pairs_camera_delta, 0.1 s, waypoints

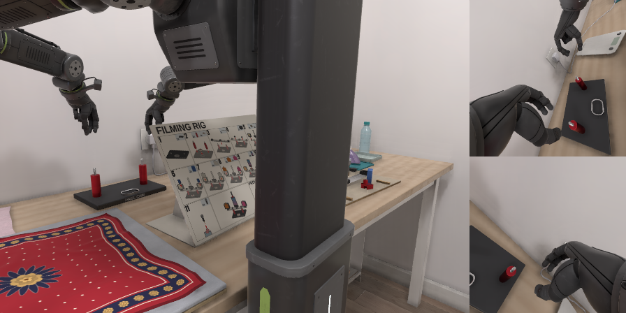R -279 -86 1088, -1 98 22, -71 -17 68, 31, tips 12 17 104, 20 61 106, 5 61 105, -8 35 54, -18 33 48. L -424 -77 912, -1 98 22, 9 22 -97, 32, tips 13 -17 104, 20 -61 105, 5 -62 105, -8 -34 55, -18 -34 48. Base. Camera 356, 1 -98 -22

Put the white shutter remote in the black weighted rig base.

R: position x=+19 y=-17 z=+4 rotation rx=-0.3 ry=-0.6 rz=-0.5 grip=+1 thumb thumb_x=+0 thumb_y=-1 thumb_z=+0 index index_x=+0 index_y=+0 index_z=+0 middle middle_x=+0 middle_y=+1 middle_z=+0 ring ring_x=+0 ring_y=+0 ring_z=+0 little little_x=+0 little_y=+0 little_z=+0 | L: position x=+7 y=-37 z=-26 rotation rx=+0.0 ry=-5.5 rz=-1.8 grip=+1 thumb thumb_x=+1 thumb_y=+0 thumb_z=+0 middle middle_x=+0 middle_y=+0 middle_z=+0 ring ring_x=+0 ring_y=+0 ring_z=+0 little little_x=+0 little_y=+0 little_z=+0 | base forward=+0 left=+0 turn_left=+0.0
